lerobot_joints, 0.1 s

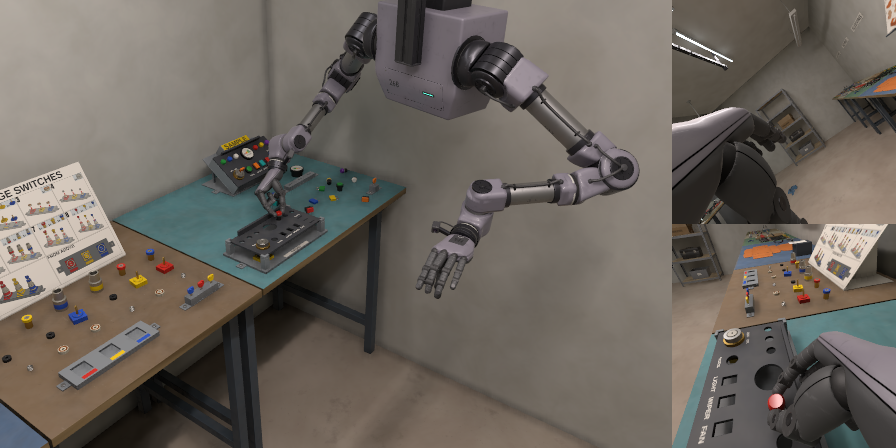R joints -42 48 112 66 -23 23, 277 -352 74, 1 63 -78, 97 -19 -15, 5, tips 15 32 124, 22 60 125, 5 45 63, -12 43 56, -28 40 51. L joints -38 49 137 141 53 -96, 379 374 228, 60 22 -77, -72 -26 -64, 96, tips 15 12 123, 26 -105 124, 5 -106 125, -16 -106 122, -40 -102 103. Torso joints 604. Base. Camera 1212 1052 981, -56 -67 -49, -77 64 1
{"right_j1.pos": -42.4, "right_j2.pos": 47.5, "right_j3.pos": 112.5, "right_j4.pos": 65.5, "right_j5.pos": -23.0, "right_j6.pos": 23.0, "right_grip.pos": 5, "right_thumb_x.pos": 14.9, "right_thumb_y.pos": 32.1, "right_thumb_z.pos": 124.1, "right_index_x.pos": 21.6, "right_index_y.pos": 59.9, "right_index_z.pos": 125.3, "right_middle_x.pos": 5.0, "right_middle_y.pos": 44.7, "right_middle_z.pos": 62.8, "right_ring_x.pos": -11.8, "right_ring_y.pos": 42.9, "right_ring_z.pos": 55.5, "right_little_x.pos": -27.8, "right_little_y.pos": 40.3, "right_little_z.pos": 50.5, "left_j1.pos": -38.1, "left_j2.pos": 49.2, "left_j3.pos": 136.6, "left_j4.pos": 140.7, "left_j5.pos": 53.5, "left_j6.pos": -96.0, "left_grip.pos": 100, "left_thumb_x.pos": 15.0, "left_thumb_y.pos": 12.0, "left_thumb_z.pos": 123.1, "left_index_x.pos": 25.9, "left_index_y.pos": -105.5, "left_index_z.pos": 124.4, "left_middle_x.pos": 5.0, "left_middle_y.pos": -106.2, "left_middle_z.pos": 125.3, "left_ring_x.pos": -16.1, "left_ring_y.pos": -106.3, "left_ring_z.pos": 121.7, "left_little_x.pos": -39.7, "left_little_y.pos": -102.0, "left_little_z.pos": 103.2, "t1.pos": 604.0, "forward.pos": 0.0, "left.pos": 0.0, "turn_left.pos": 0.0}

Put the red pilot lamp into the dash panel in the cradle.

{"right_j1.pos": -41.7, "right_j2.pos": 46.9, "right_j3.pos": 111.7, "right_j4.pos": 66.4, "right_j5.pos": -23.7, "right_j6.pos": 21.3, "right_grip.pos": 0, "right_thumb_x.pos": 18.0, "right_thumb_y.pos": 46.1, "right_thumb_z.pos": 120.0, "right_index_x.pos": 20.6, "right_index_y.pos": 47.0, "right_index_z.pos": 120.8, "right_middle_x.pos": 5.0, "right_middle_y.pos": 44.7, "right_middle_z.pos": 62.7, "right_ring_x.pos": -11.7, "right_ring_y.pos": 43.0, "right_ring_z.pos": 55.4, "right_little_x.pos": -27.6, "right_little_y.pos": 40.4, "right_little_z.pos": 50.5, "left_j1.pos": -38.2, "left_j2.pos": 49.3, "left_j3.pos": 136.6, "left_j4.pos": 140.6, "left_j5.pos": 53.5, "left_j6.pos": -95.9, "left_grip.pos": 100, "left_thumb_x.pos": 15.0, "left_thumb_y.pos": 12.0, "left_thumb_z.pos": 123.1, "left_index_x.pos": 25.9, "left_index_y.pos": -105.4, "left_index_z.pos": 124.4, "left_middle_x.pos": 5.0, "left_middle_y.pos": -106.2, "left_middle_z.pos": 125.3, "left_ring_x.pos": -16.1, "left_ring_y.pos": -106.3, "left_ring_z.pos": 121.7, "left_little_x.pos": -39.7, "left_little_y.pos": -102.0, "left_little_z.pos": 103.2, "t1.pos": 604.0, "forward.pos": 0.0, "left.pos": 0.0, "turn_left.pos": 0.0}
